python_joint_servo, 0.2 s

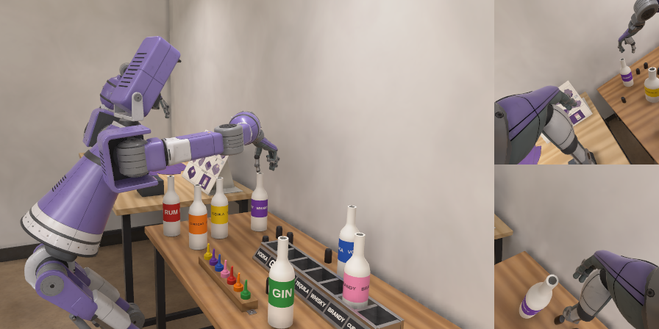R joints 126 2 -90 60 -113 69 -128, 665 81 284, 0 0 -100, 99 17 -1, 56, tips 15 11 124, 23 82 126, 7 82 125, -10 40 66. L joints 10 81 82 108 93 -115 10, 313 475 467, 0 0 -100, -100 0 0, 96, tips 15 12 123, 23 -106 124, 6 -106 125, -10 -40 66. Torso joints 384. Base. Camera -217 -1514 703, 44 87 -22, 90 -44 2
right.servo_j([2.197, 0.042, -1.566, 1.039, -1.977, 1.212, -2.237])
right.gripper.move(0.056)
right.move_thumb(0.015, 0.011, 0.124)
right.move_index(0.023, 0.082, 0.126)
right.move_middle(0.007, 0.082, 0.125)
right.move_ring(-0.010, 0.040, 0.066)
left.servo_j([0.171, 1.418, 1.427, 1.878, 1.620, -2.000, 0.171])
left.gripper.move(0.096)
left.move_thumb(0.015, 0.012, 0.123)
left.move_index(0.023, -0.106, 0.124)
left.move_middle(0.006, -0.106, 0.125)
left.move_ring(-0.010, -0.040, 0.066)
torso.move(0.384)
base.move(0.000, 0.000, 0.000)

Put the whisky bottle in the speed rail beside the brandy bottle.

right.servo_j([2.186, -0.067, -1.557, 0.898, -1.959, 1.170, -2.326])
right.move_index(0.023, 0.082, 0.125)
right.move_ring(-0.010, 0.041, 0.065)
left.servo_j([0.171, 1.418, 1.427, 1.878, 1.621, -2.000, 0.172])
